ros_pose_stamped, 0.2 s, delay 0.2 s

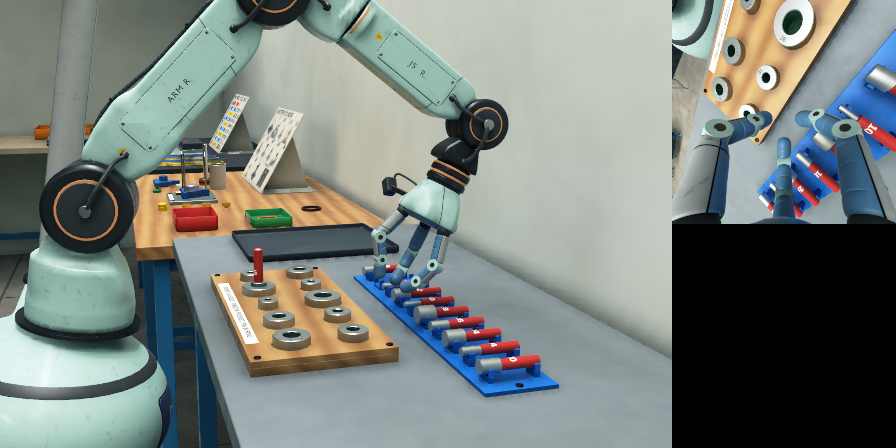R 386 -54 74, -48 -1 -88, 88 0 -48, 32, tips 0 -24 147, 21 12 146, -20 12 146. Base. Camera 7 -1081 380, 26 94 -20, 96 -27 0
pose: {position: {x: 0.3862, y: -0.0544, z: 0.0735}, orientation: {x: -0.684, y: -0.685, z: 0.180, w: 0.174}}
gripper: {position: 0.0315}
thumb: {thumb_x: 0.0000, thumb_y: -0.0241, thumb_z: 0.1467}
index: {index_x: 0.0207, index_y: 0.0116, index_z: 0.1464}
middle: {middle_x: -0.0204, middle_y: 0.0118, middle_z: 0.1463}
base: {forward: 0.0000, left: 0.0000, turn_left: 0.000}

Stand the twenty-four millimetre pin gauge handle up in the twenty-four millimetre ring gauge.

pose: {position: {x: 0.4490, y: -0.1255, z: 0.0552}, orientation: {x: -0.668, y: -0.675, z: 0.226, w: 0.218}}
gripper: {position: 0.0311}
thumb: {thumb_x: 0.0000, thumb_y: -0.0246, thumb_z: 0.1467}
index: {index_x: 0.0200, index_y: 0.0111, index_z: 0.1464}
middle: {middle_x: -0.0205, middle_y: 0.0117, middle_z: 0.1462}
base: {forward: 0.0000, left: 0.0001, turn_left: 0.000}
